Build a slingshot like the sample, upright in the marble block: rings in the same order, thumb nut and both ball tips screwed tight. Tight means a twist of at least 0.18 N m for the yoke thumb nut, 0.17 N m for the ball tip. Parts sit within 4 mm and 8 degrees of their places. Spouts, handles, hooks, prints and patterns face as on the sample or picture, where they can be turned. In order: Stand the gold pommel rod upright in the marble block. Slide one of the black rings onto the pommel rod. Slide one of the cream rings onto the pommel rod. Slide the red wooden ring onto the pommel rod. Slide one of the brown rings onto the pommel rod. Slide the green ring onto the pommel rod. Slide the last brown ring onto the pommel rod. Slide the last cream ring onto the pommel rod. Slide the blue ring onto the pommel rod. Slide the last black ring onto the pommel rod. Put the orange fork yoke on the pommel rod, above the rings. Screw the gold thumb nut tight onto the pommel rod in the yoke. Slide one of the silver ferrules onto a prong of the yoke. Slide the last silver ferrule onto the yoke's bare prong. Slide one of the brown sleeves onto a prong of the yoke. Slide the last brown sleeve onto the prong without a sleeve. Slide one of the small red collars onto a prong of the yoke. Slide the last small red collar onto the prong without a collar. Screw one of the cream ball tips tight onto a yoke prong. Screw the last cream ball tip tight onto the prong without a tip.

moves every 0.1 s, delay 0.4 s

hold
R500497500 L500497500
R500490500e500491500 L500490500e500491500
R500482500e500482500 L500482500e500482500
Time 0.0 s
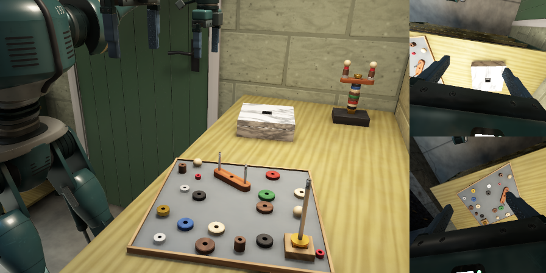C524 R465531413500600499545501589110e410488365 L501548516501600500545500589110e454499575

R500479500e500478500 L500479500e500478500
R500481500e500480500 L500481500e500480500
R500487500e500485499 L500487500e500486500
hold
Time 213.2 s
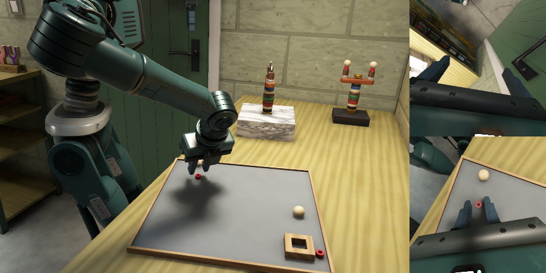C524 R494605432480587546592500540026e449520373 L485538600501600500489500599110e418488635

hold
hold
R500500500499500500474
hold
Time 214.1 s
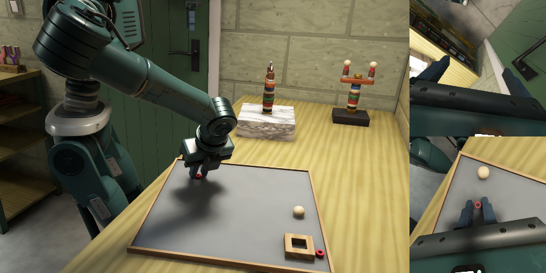C524 R494608433480587545592500540015e451521374 L485538600501600500489500599110e418488635

R502483506
R505472514
R510465526
R513465536
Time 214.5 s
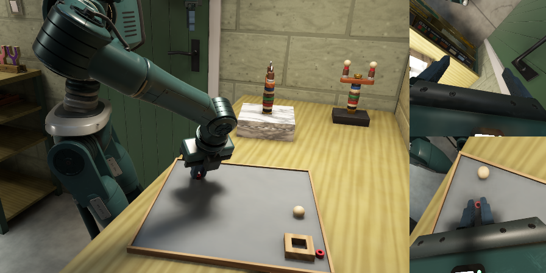C524 R494608433480587546592500540013e451521374 L485538600501600500489500599110e418488635

R515466541
R516468542e533494511
R517469544e537492515
R519471544e538490520
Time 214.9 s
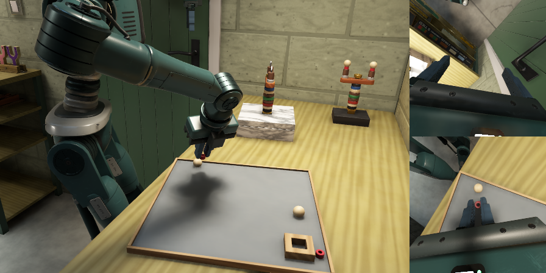C524 R497595441480587545592500540013e452520374 L485538600501600500489500599110e418488635

R520472543
R522473543
R523474543
R524475543
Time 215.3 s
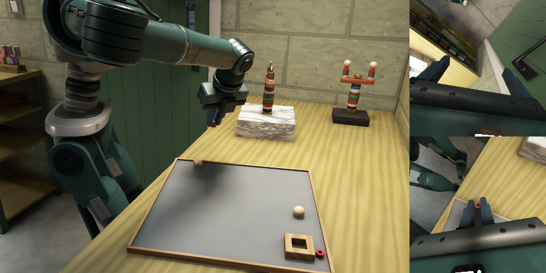C524 R504582459480587545592500540013e465518379 L485538600501600500489500599110e418488634

R526476543
R528478542e531487538
R530479542
R532480541
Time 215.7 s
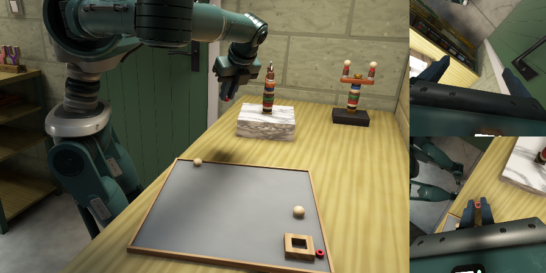C524 R514570477480587545592500540013e482513390 L485538600501600500489500599110e418488634

R533482540
R535484540
R537486540
R537488537
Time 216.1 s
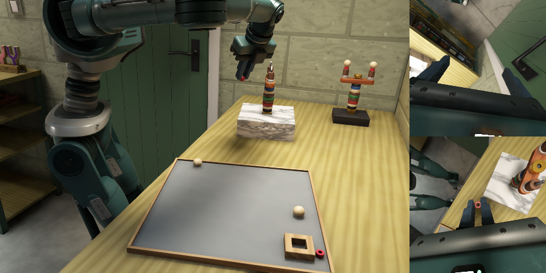C524 R527561495480587545592501540013e496508406 L485538600501600500489500599110e418488634

R537490535
R531494529
R522499521
R513501511
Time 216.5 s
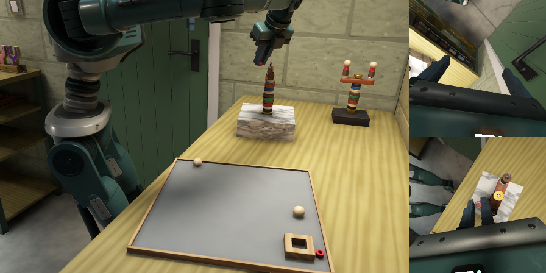C524 R543554512480587545592501540013e506507427 L485538600501600500489500599110e418488634

R505502504
R501501500
hold
hold
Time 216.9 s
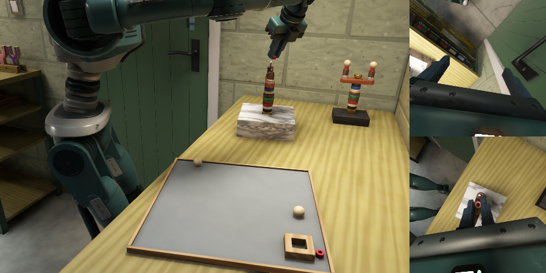C524 R554552524480587545592501540013e509508449 L485538600501600500489500599110e418488634

hold
hold
R501500499
hold
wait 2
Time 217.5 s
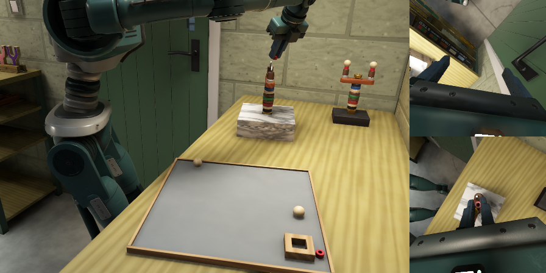C524 R555552524480587545592500540013e509508451 L485538600501600500489500599110e418488634

R497501506
R494502512
R494503512
R496503507
R498505503
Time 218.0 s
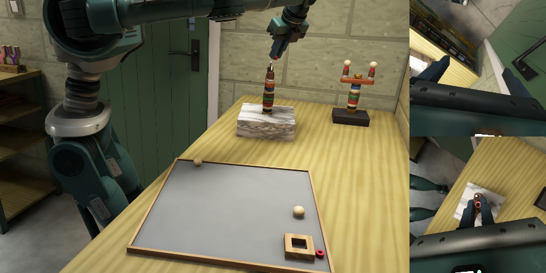C524 R555552524480587545592500540013e509508451 L485538600501600500489500599110e418488634

R499507501
hold
hold
hold
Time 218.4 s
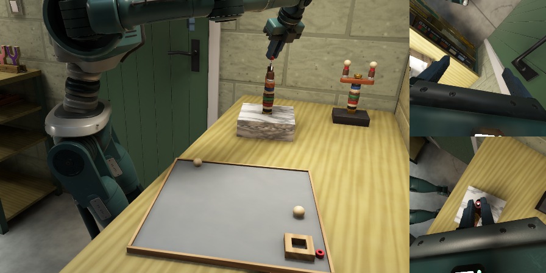C524 R553553528480587545592500540013e509508453 L485538600501600500489500599110e418488634

R501503499503500501500
R501506498505500502500
R501508498504500502500
R500507500
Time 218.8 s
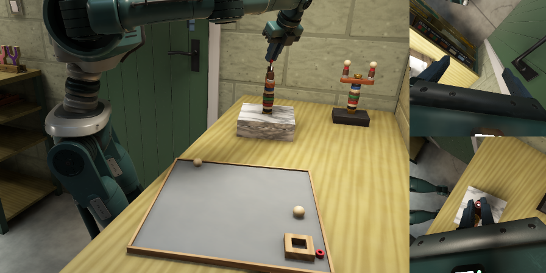C524 R553555528480587545592500540013e509509453 L485538600501600500489500599110e418488634

R500506501497500499500
R500505501495500498500
R500502501496500498500
hold
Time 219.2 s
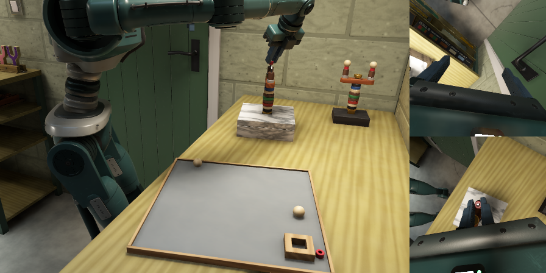C524 R553557528479584549592500540013e509512451 L486538600501600500489500599110e418488634

hold
hold
R500501500500500500511
hold
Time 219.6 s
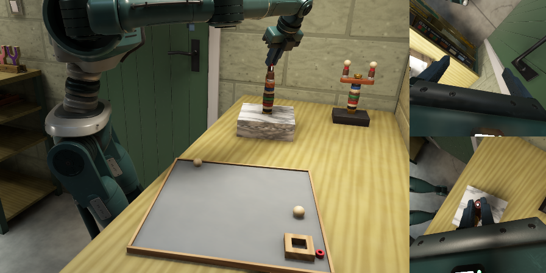C524 R553559528480587545592500540013e509511453 L485538600501600500489500599110e418488634

hold
hold
hold
hold
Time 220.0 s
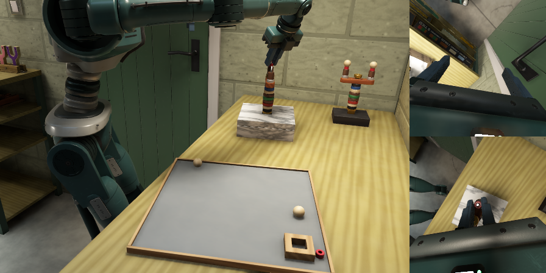C524 R553559528480587545592500540020e509511453 L485538600501600500489500599110e418488634

hold
hold
R499500501
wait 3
R504492493500503500500
R508486484500506500500e498489483
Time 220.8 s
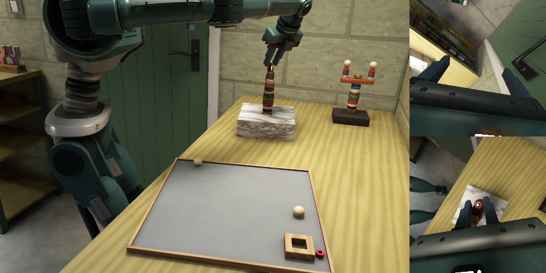C524 R553559528480587545592500540024e509511453 L485538600501600500489500599110e418488634

R514490470500511500500e499490472
R520500458500515500500e498496463
R523507452500518500500
R523511452500518500503
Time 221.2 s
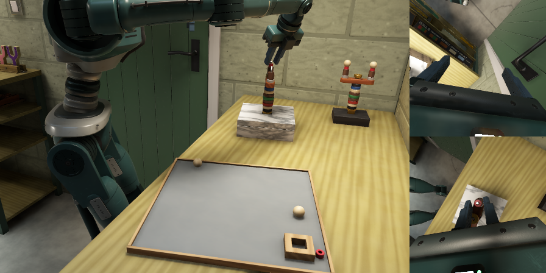C524 R554557527482587546593500537024e509511452 L486538600501600500489500599110e418488634

R522513453500518500500
R520514453500518500500
R519515451500519500500
R518514450500519500500
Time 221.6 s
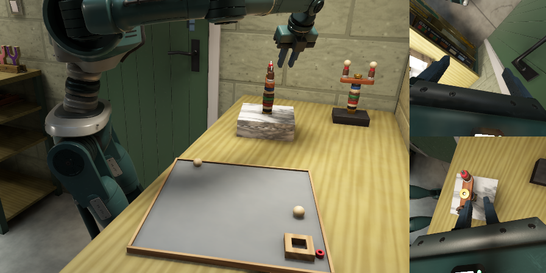C524 R562557508493587548599500515024e508508437 L486538600501600500489500599110e418488634

R516514450500519500500
R513514450500519500500e488502472
R510515450500519500500e487501473
R509514449500520500500e485502473
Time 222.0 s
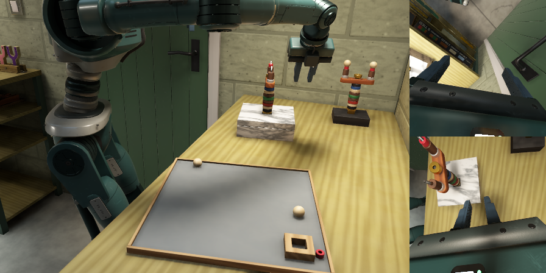C524 R571563488507587549599500487027e505511422 L485538600501600500489500599110e418488635

R507514449500520500500e485502475
R504515449500519500500e484502476
R502515448500519500500
R500514449500519500500
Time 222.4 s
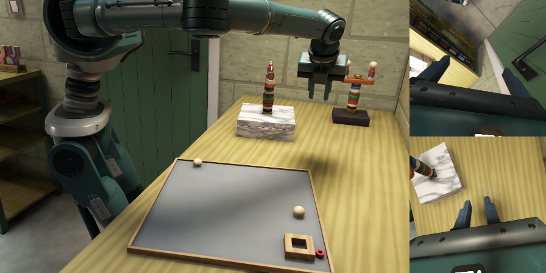C524 R576569466521587545591500459027e499512410 L485538600501600500489500599110e418488634

R497515448500520500500
R495515449500520500500
R492515449499519500500
R490515449499519500500
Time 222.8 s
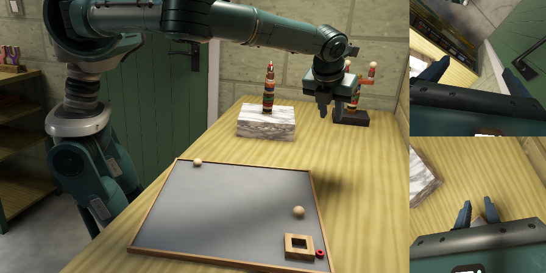C524 R577576444533587537575500434027e491513399 L485538600501600500489500599110e418488634

R488514450500519500500
R486514449500519500500e478501484
R484515450500519500500e480500486
R482514451500519500500
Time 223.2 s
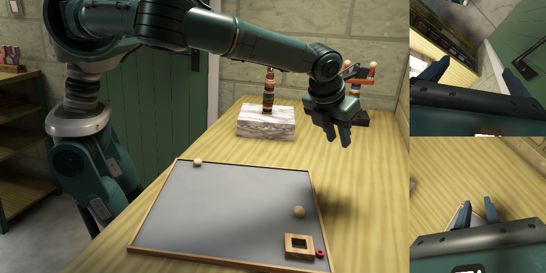C524 R574582421542587526553499415027e482515390 L485538600501600500489500599110e418488634

R480514452500519500500
R478514453500518500500
R477515453500518500500
R478517454500517500500
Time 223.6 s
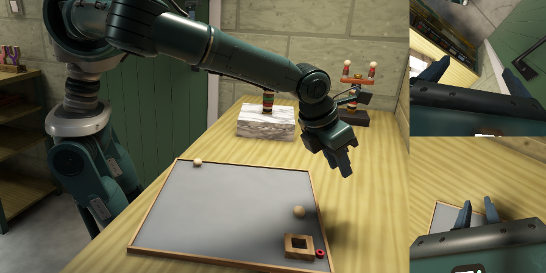C524 R567589400548587513526500403027e473515383 L485538600501600500489500599110e418488634

R479519457500516500500
R482521463500514501500
R487520474499510501500
R494516487499505500500
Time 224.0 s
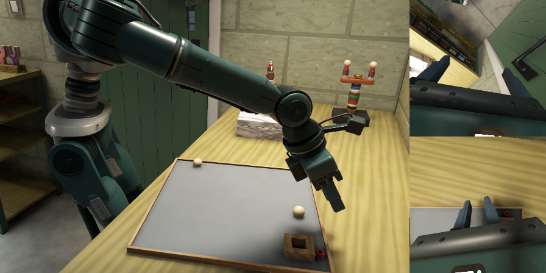C524 R557595379550587499499500400027e463517377 L485538600501600500489500599110e418488634

R498509495500502500500
hold
R500500500
hold
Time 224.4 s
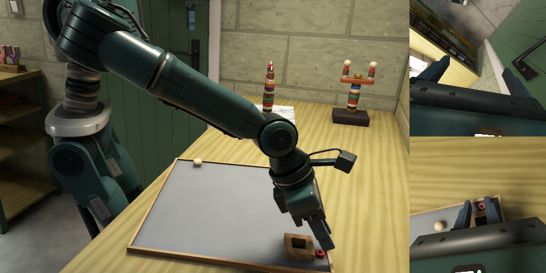C524 R550603366548587490481500402027e459519376 L485538600501600500489500599110e418488634

R500501501
R500505501
R500508500
R500508499
R500506500
R500503500
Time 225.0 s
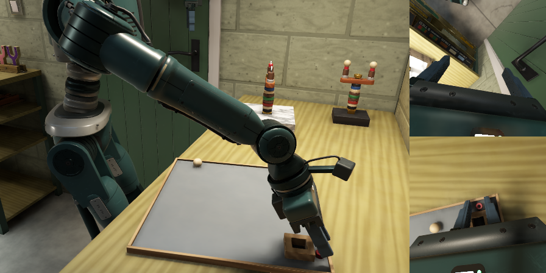C524 R550605365548587490480500402027e459520376 L485538600501600500489500599110e418488634

R500501500
hold
hold
R500500500500500500473
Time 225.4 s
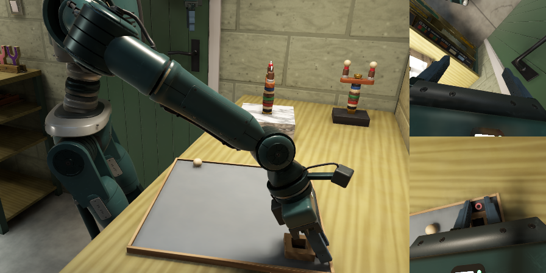C524 R550608365548587490480500402027e461520377 L485538600501600500489500599110e418488634

hold
hold
hold
hold
hold
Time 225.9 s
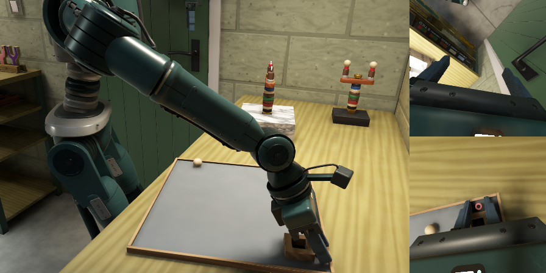C524 R550608365548587490480500402022e461521377 L485538600501600500489500599110e418488634

R500494501
R500483503
R499474512
R498471526
R499472539500499500500
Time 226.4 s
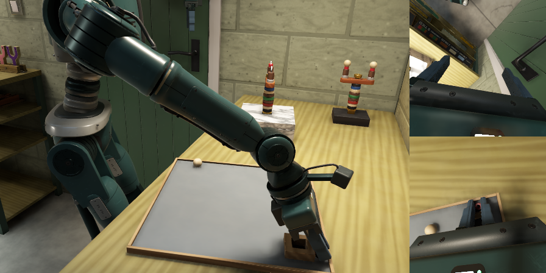C524 R550608365548587490480500402014e461521377 L485538600501600500489500599110e418488634

R499476545
R499479548
R499481550500499500500
R498483551
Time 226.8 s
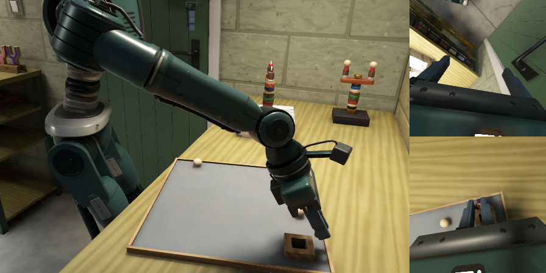C524 R550599371548587490480500402014e456519375 L485538600501600500489500599110e418488634

R498483550
R499484550501499500500
R499484550e521492510
R498484551500499500500e525490512
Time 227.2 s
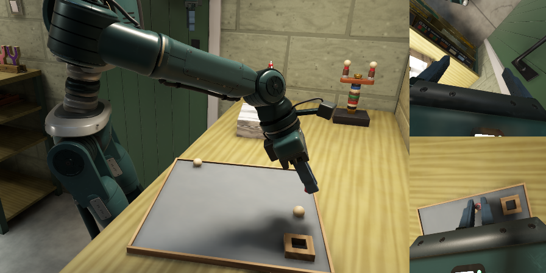C524 R550589391549587490481499402014e456517375 L485538600501600500489500599110e418488634

R498483550e524490512
R498483550500499501500e527492515
R499483550500498501500e529490519
R498485550e530488522
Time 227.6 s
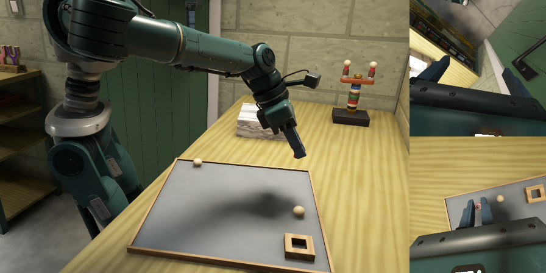C524 R549582413549586491482500402014e463515377 L485538600501600500489500599110e418488634

R498484550500499500500e530489525
R499482550e529488526
R498484550501499500500e529488531
R498484550
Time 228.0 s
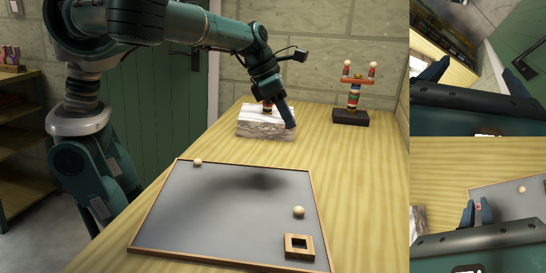C524 R549574435549587491484499401014e474511384 L485538600501600500489500599110e418488634

R498483551500499500500
R499482550
R499483550500499500500
R498484551501498500500e519487543
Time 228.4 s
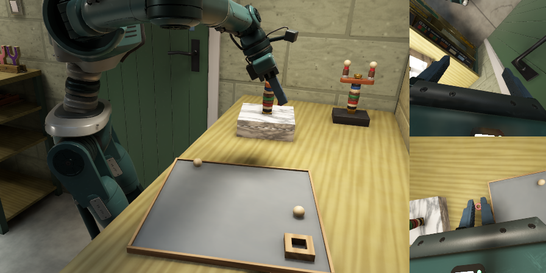C524 R548567456550586492485499401014e487506396 L485538600501600500489500599110e418488634

R498484550
R498484549
R499486546500499500500
R499491539
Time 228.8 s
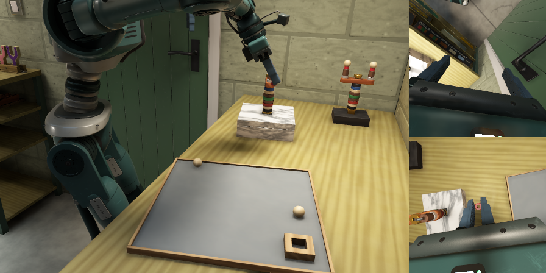C524 R548559478550586492486499401014e498501412 L485538600501600500489500599110e418488634

R499496528
R499499515
R500500506
hold
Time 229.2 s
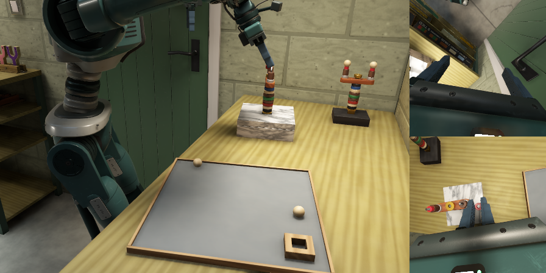C524 R548553499550586493488499401014e504497430 L485538600501600500489500599110e418488634

hold
hold
R506501499
R512502498
